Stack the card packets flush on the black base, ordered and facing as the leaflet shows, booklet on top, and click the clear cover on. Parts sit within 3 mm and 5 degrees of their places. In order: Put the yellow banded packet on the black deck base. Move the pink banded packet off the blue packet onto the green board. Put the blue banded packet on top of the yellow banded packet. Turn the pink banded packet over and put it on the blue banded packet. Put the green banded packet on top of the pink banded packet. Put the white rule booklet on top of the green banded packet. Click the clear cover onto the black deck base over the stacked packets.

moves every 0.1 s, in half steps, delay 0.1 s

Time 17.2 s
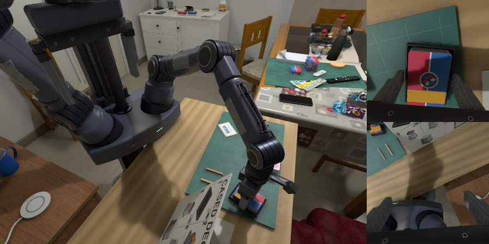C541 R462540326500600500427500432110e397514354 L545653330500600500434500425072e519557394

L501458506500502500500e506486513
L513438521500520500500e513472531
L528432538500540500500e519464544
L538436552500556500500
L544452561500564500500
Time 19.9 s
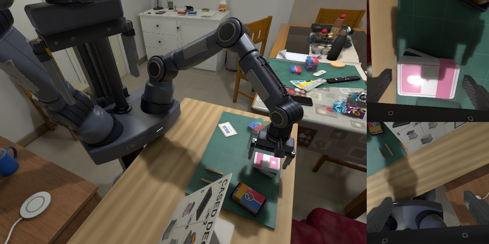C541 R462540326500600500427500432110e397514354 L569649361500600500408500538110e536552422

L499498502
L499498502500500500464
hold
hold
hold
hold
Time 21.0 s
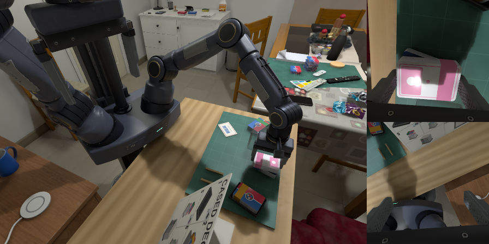C541 R462540326500600500427500432110e397514354 L569648361500600500408500538088e536551422

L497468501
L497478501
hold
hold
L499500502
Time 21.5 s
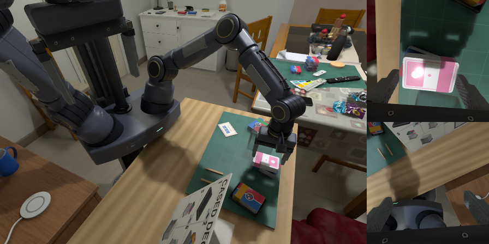C541 R462540326500600500427500432110e397514354 L569642361500600500408500538088e535549423

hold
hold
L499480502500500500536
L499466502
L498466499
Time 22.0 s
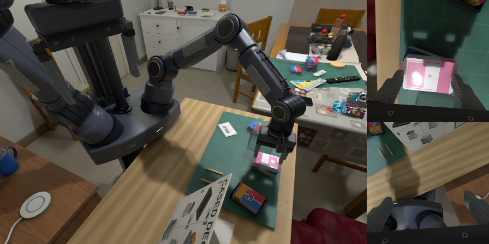C541 R462540326500600500427500432110e397514354 L569642361500600500408500538074e535548423

L497480501
hold
hold
hold
hold
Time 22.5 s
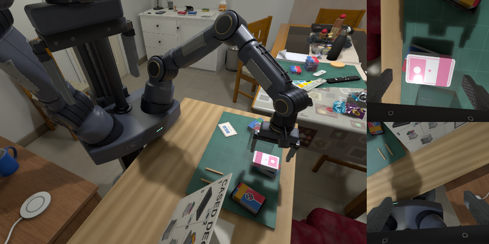C541 R462540326500600500427500432110e397514354 L569637361500600500408500538110e534546424

L499498502
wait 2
L497516505500502500500
L496536509500504500500
L496544509500504500500
L497538505
L498532503
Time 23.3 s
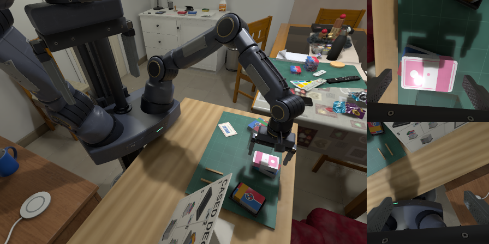C541 R462540326500600500427500432110e397514354 L568644362500600500409500541110e535548424

L499528502
L499518502
hold
hold
L497496501499502497464
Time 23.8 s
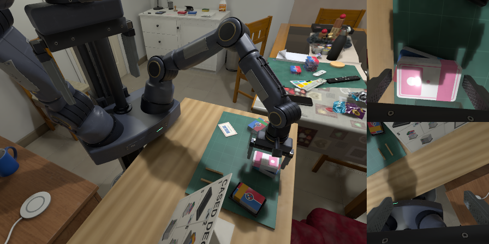C541 R462540326500600500427500432110e397514354 L568649363500600500409500540110e536551423

hold
L499498502500500500500
hold
hold
hold
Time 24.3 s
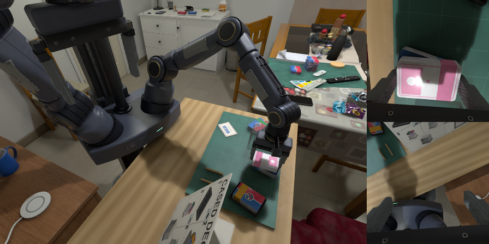C541 R462540326500600500427500432110e397514354 L568649363500600500409500541088e536551423

L497496501
L497486501
L499474502
L500466500
L497468501
L497480501
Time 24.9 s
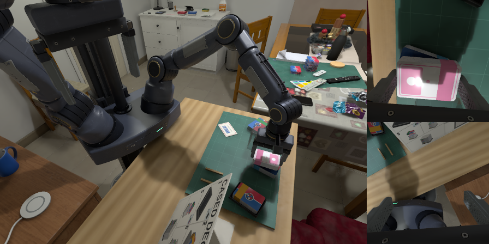C541 R462540326500600500427500432110e397514354 L568645363500600500409500541087e535549424

hold
hold
hold
hold
L481496507
L461498512
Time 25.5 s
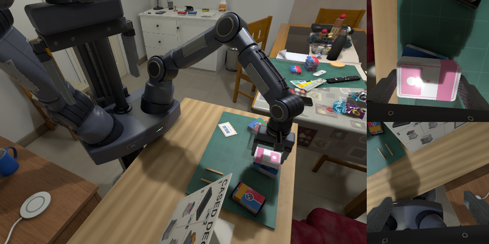C541 R462540326500600500427500432110e397514354 L568643363500600500409500541087e535547424

L428500521500498500500
L403506529500496500500
L391516533e474462517
L398526530500498500500
L431534521
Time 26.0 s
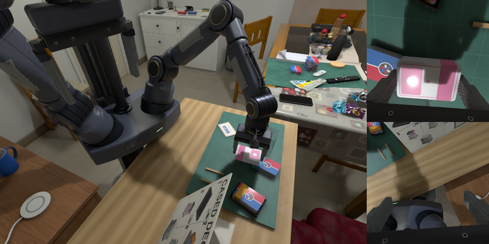C541 R462540326500600500427500432110e397514354 L549645368501600500408501539087e529539428

L461534512
L484522506
hold
hold
hold
